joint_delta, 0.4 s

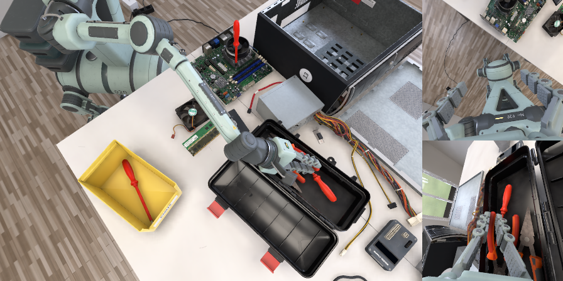R joints 108 13 126 48 104 52 -12, 830 -540 111, 81 5 -58, -51 -41 -75, 13. L joints 143 24 -94 96 -40 101 -104, 372 23 326, 0 0 -100, 0 -100 0, 116. Torso joints 211. Camera 610 -748 764, -8 37 -92, 99 9 -5

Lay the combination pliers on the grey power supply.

R507522502515630565482487 L500501500502500499501500 T501
